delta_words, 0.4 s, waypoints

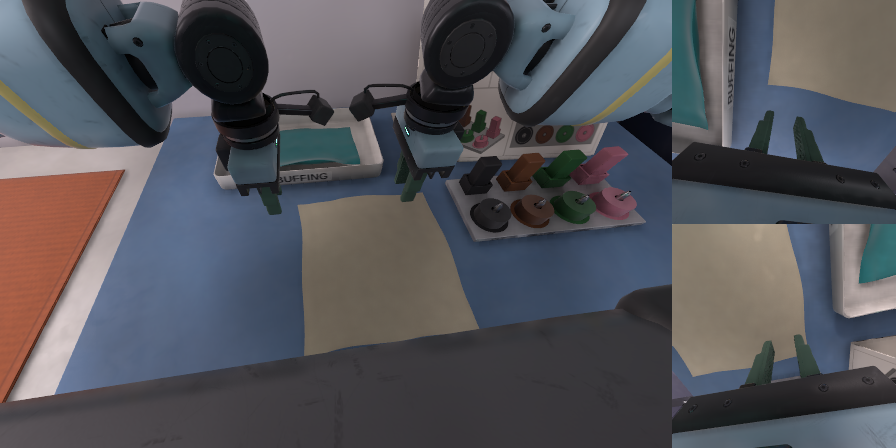R 114 297 269, -1 100 1, -12 -1 99, 29. L -99 298 244, -1 100 0, 11 0 -99, 29. Base. Camera 368, 0 84 55, 100 0 0

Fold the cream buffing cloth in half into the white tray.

R right 60 down 7 near 86 tipnear 1 ccw 1 open 4 L right 58 down 6 near 87 tipright 1 open 4 B500500500
